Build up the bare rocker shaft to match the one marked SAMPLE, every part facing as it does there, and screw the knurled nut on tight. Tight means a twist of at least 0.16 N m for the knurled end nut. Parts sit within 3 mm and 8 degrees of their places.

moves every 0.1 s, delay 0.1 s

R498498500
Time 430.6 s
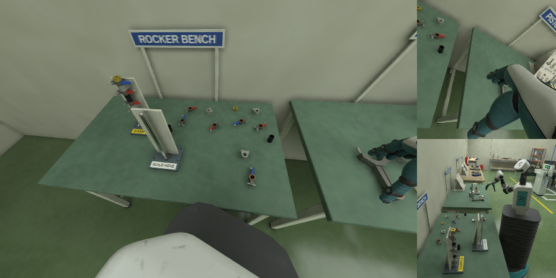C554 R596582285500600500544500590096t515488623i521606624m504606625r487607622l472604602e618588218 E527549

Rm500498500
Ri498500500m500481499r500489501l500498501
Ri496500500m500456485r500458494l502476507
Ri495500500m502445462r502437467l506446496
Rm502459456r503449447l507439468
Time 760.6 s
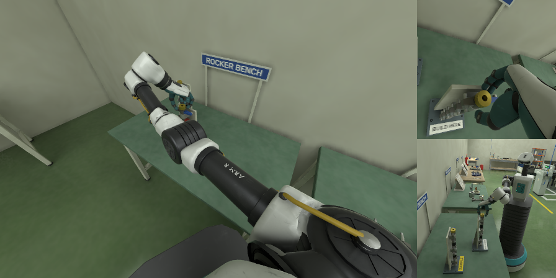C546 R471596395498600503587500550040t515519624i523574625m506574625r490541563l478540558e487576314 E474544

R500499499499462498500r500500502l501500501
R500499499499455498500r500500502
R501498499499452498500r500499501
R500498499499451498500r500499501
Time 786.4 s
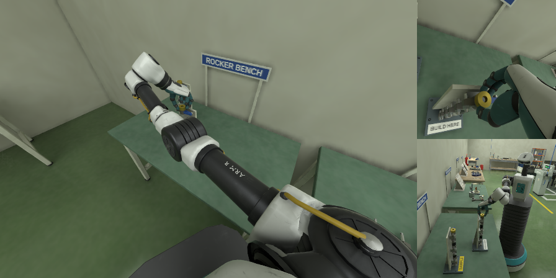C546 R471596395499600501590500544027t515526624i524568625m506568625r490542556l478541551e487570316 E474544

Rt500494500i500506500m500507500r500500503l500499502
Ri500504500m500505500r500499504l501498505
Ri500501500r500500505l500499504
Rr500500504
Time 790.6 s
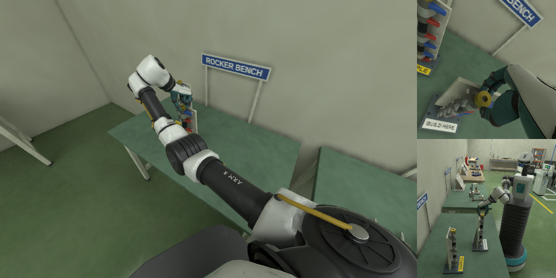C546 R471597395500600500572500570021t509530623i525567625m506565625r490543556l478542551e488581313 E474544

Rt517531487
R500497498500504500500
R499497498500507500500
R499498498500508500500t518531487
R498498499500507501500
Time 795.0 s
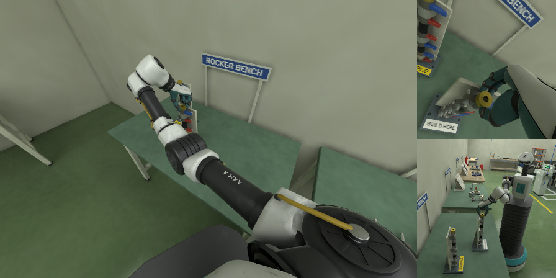C546 R471597395500600500572500570022t511529624i525565625m506567625r490542557l478541551e488581313 E474544

Rt509524492i497487496m500487495
Rt503508498i499495499m500495498r500500499
Rt499499500i500501500m500501500r501499501l500499501
Rt499497500i500503500m500503500
Rt500495500i500504500m500504500
Rt502487500i499511499m500511499r500499502l500500502
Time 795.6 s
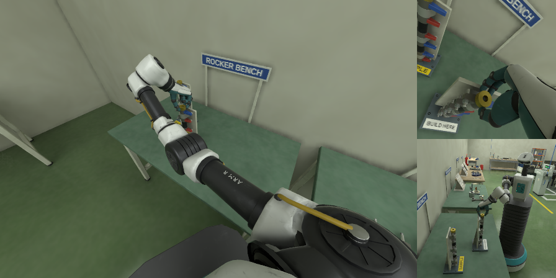C546 R471597395500600500572500570028t510526624i525569626m506569626r491541558l478540552e488581313 E474544

R500498499t503490500i499511499m500508499r499499506l501499505
Rt503494501i499507500m500505500
Ri499501500l500500502
Rt502500500i499498500r500500502l500500502
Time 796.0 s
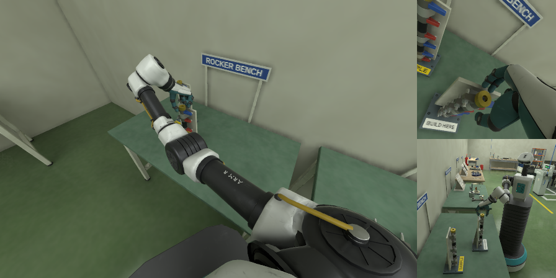C546 R471597395500600500572500569047t514516625i524579625m506578625r490540563l478540557e488581313 E474544

R500497498m500499500r500500502
R500491498t501500500r500500502l501499502
R499483498501500501500t500494500i500506500m500506500l500500502
R499474498502498504500t500488500i500512500m500512500
R500470497504496507500
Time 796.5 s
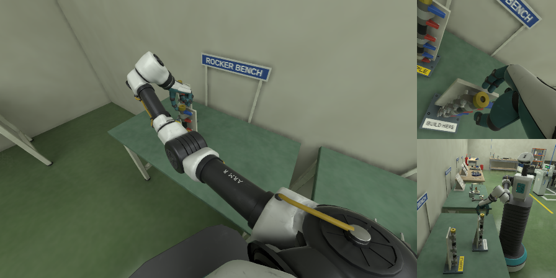C546 R471593395499600501572500570052t515514624i523581625m506581625r490540566l479539559e488579314 E474544

R504470495508493512500i500506500
R506473492511490516500
R508474488513488518500
R509472485514487518500
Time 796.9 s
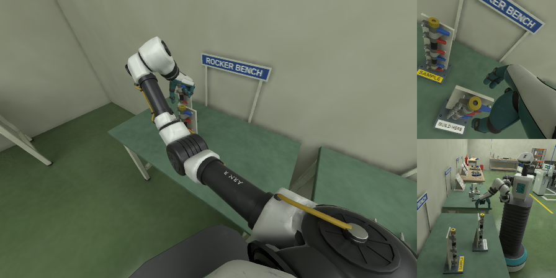C546 R472581394479597511563504578070t515505624i523589625m506589625r490540566l478539560e490586312 E474544

R509473485514488517500
R508475486513489516500
R506481489510491512500
R504487491507494508500
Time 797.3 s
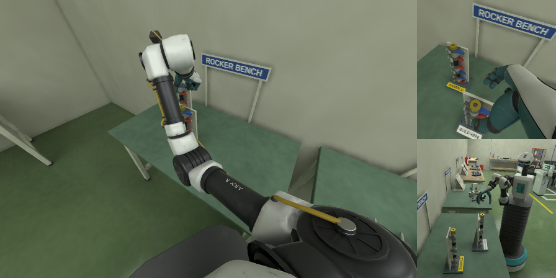C546 R474571389454586523548502588070t515505624i523589625m506589625r490540566l478539560e493595311 E474544

R502493494504497504500
R500496497
hold
hold
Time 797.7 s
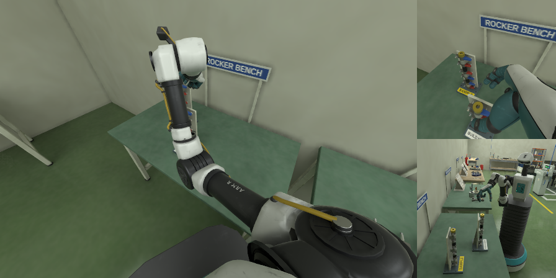C546 R475568388448582525544500590070t515505624i523589625m506589625r490540566l478539560e493596310 E474544

R500498498
hold
hold
hold
hold
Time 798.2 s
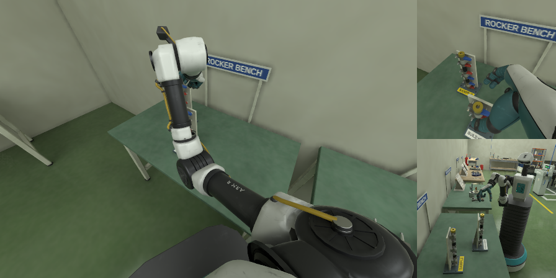C546 R475568388449582525544500590070t515505624i523589625m506589625r490540566l478539560e494596310 E474544

hold
hold
hold
hold
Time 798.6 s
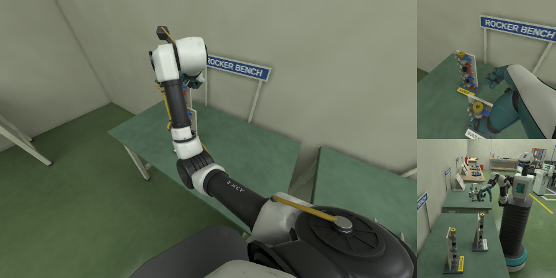C546 R475568388449582525544500590070t515505624i523589625m506589625r490540566l478539560e494596310 E474544

hold
hold
hold
hold
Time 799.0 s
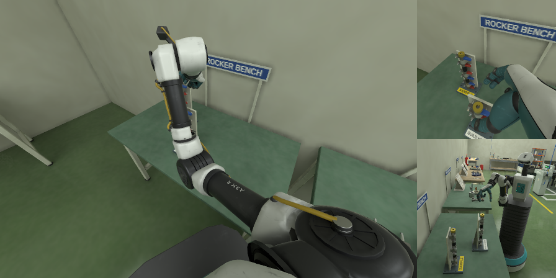C546 R475568388449582525544500590070t515505624i523589625m506589625r490540566l478539560e494596310 E474544

done
